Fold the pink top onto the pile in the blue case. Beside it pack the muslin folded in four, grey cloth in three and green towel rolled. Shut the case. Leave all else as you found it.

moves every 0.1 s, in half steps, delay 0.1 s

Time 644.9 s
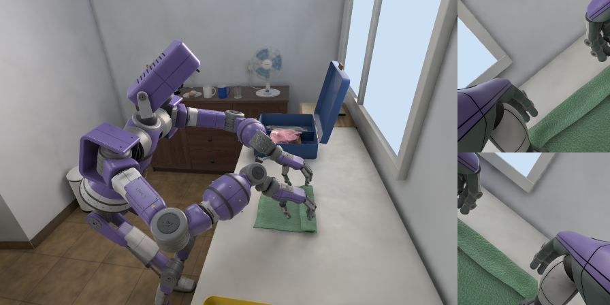C529 R546654416519598496597480489050t515515624i521580625m504580625r487580622e454621375 L556654458520598495407521531050t515486624i521421625m504421625r487420622e496618539

R508498496505500523500 L509496499505500523500
R509498497504500522500 L509498499506500521500
R511498499504500520500 L509498499504500520500
R509500499506500521500 L509500499504500522500
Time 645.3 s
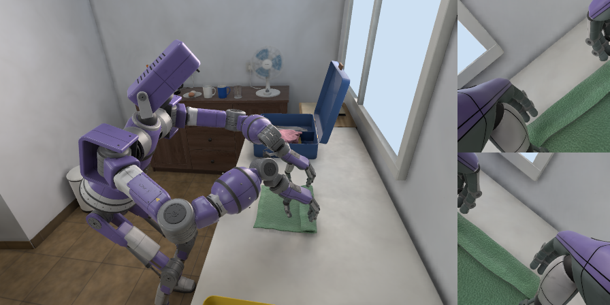C529 R548653415503600499599497489050t515515624i521580625m504580625r487580622e459617379 L557653458504600499405504531050t515486624i521421625m504421625r487420622e498614533

R507500498505500518500 L509500499505500518500
R505500497502500513500 L507500498504500514500
hold
R502498501501500503500
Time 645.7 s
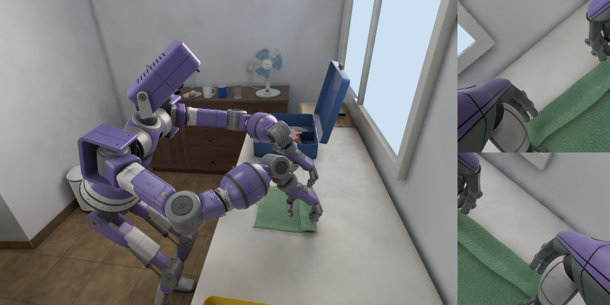C529 R548654415492600502599509489050t515515624i521580625m504580625r487580622e462615382 L558654458492600502405492531050t515486624i521421625m504421625r487420622e499613529

hold
hold
R506504502498498499500t500497500i500502500m500502500r500503500 L505502497500502500500t500503500i500498500m500498500r500498500
R513506504499498497500t500494500i500505500m500505500r500506500 L510506495t500506500i500495500m500495500r500495500
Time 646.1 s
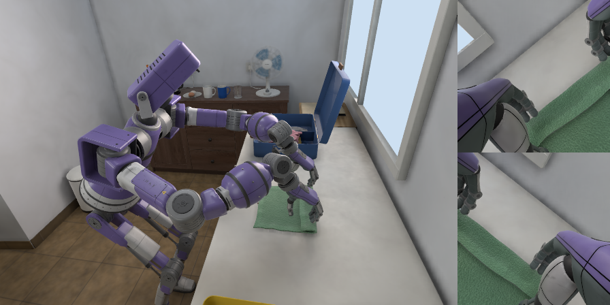C529 R549653415491600503599509489050t515515624i521580625m504580625r487580622e462615383 L558653458492600502405492531050t515486624i521421625m504421625r487420622e499613529

R519508506499496497500 L517508493499504497500t500505500i500495500r500495500
R521512507499496496500 L519510493499504496500
R521514507499496496500 L519514493499506496500
R519518506499494496500 L515518492499506497500
